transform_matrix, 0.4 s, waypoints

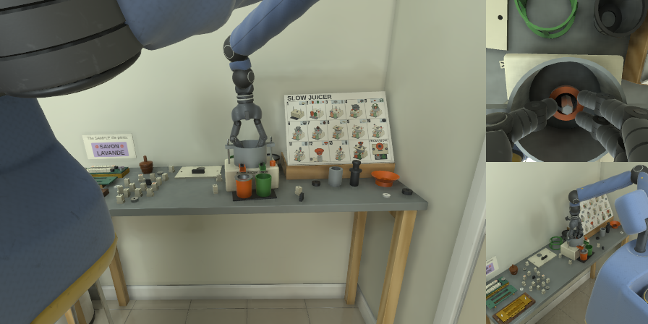R 807 -242 144, 3 -5 -100, 26 -96 6, 25, tips 0 -24 177, 15 23 178, -15 23 178. Base. Camera -116 -451 426, 91 24 -33, 24 -97 -4
matrix: 0.965 0.262 0.028 0.807 0.263 -0.963 -0.052 -0.242 0.014 0.057 -0.998 0.144; gripper: 0.025; thumb: 0.000 -0.024 0.177; index: 0.015 0.023 0.178; middle: -0.015 0.023 0.178
base: 0.000 0.000 0.000

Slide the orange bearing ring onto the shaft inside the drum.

matrix: 0.965 0.262 0.028 0.807 0.263 -0.963 -0.052 -0.242 0.014 0.058 -0.998 0.147; gripper: 0.029; thumb: 0.000 -0.026 0.177; index: 0.015 0.025 0.178; middle: -0.015 0.025 0.178
